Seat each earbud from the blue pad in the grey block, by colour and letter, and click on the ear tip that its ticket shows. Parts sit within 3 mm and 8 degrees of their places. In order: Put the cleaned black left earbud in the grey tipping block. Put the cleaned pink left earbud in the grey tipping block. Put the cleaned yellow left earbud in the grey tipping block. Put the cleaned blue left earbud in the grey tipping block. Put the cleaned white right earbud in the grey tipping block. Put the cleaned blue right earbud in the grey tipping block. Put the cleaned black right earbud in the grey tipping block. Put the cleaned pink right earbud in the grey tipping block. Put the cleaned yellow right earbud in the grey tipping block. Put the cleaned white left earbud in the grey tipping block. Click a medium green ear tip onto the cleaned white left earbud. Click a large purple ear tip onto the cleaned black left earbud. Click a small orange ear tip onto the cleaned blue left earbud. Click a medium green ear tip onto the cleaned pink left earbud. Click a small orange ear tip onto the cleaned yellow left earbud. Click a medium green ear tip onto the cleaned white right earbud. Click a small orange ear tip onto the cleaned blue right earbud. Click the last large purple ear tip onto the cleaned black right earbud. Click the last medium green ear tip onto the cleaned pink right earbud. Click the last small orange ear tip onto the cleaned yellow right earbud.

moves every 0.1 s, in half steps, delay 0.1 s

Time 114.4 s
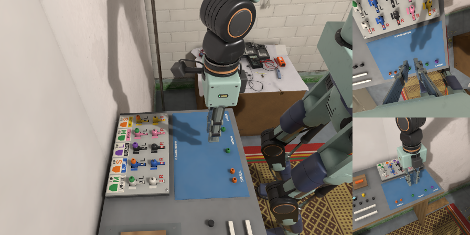C546 R522614342499600501496499600019e568472365

R525528490
R508518497
R500508500
hold
hold
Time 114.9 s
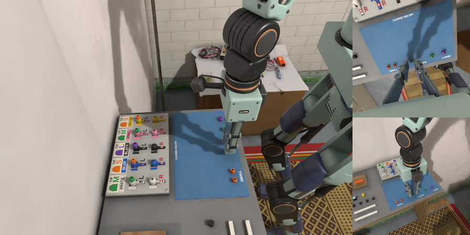C546 R529620339500600501496499600019e567473361

R502504500
R504508497
R504514499
R502518500
R500516500
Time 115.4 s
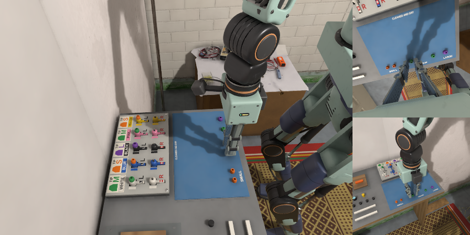C546 R530622339500600501496499600019e566474360

R500510500
hold
hold
R500500500500502500490
hold
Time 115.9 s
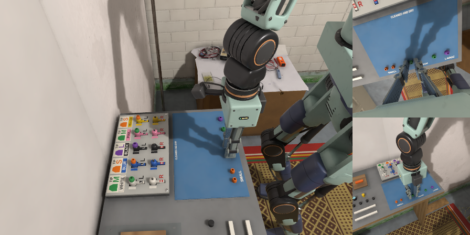C546 R530624339500600500497500600019e565476359

hold
hold
hold
hold
R476478487
R448460475
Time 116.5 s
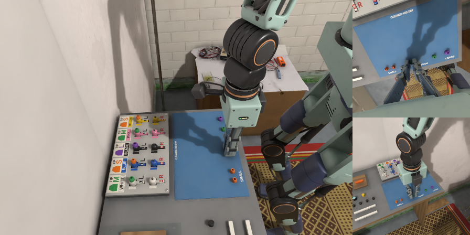C546 R530624339500600500497500600010e565476359

R419462462
R402476454
R398484451
R395486449
R395488449
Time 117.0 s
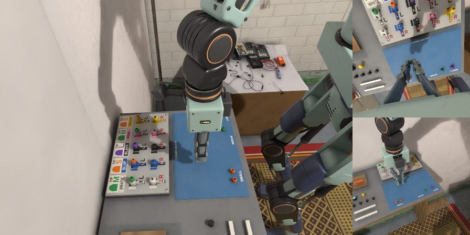C546 R509616328500600501497499600010e559480358

R398490451498498502500
R417492460
R446494474
R472500486
R489506496
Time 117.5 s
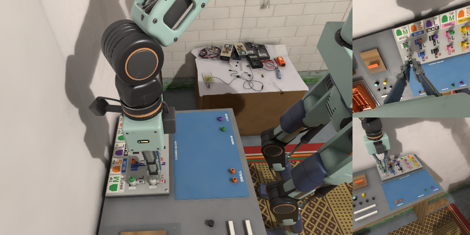C546 R486613317501600501497499600010e549495353

R500508500
R500504500
hold
hold
hold
R502504500500500500496
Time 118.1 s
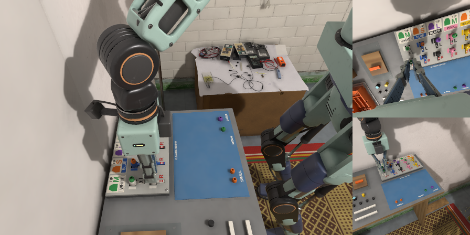C546 R484615316500600500497500600011e548496353

R504510499
R502512500
R500510500
R500510502
R500512502
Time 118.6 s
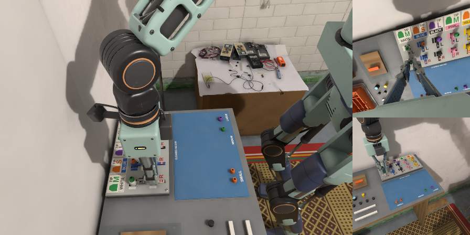C546 R485616316500600500497500600011e548497352

R500518502
R500522500
hold
R500514500
hold
